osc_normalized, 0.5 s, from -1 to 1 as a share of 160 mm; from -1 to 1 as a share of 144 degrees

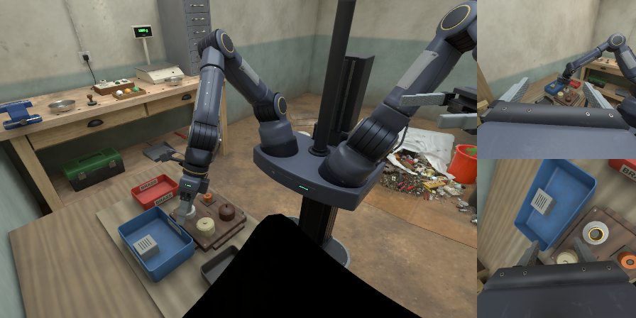R 589 -75 107, 43 3 -90, -68 -65 -34, 69. L 304 327 433, 63 -77 -7, -78 -63 -7, 110. Base. Camera 816 380 591, -59 -60 -54, -71 71 -2

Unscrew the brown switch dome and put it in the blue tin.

[-0.620, 0.180, -0.045, 0.070, 0.142, -0.329, -0.26, 0.001, 0.002, -0.001, 0.000, 0.000, 0.000, -1.00, 0.000, 0.000, 0.000]
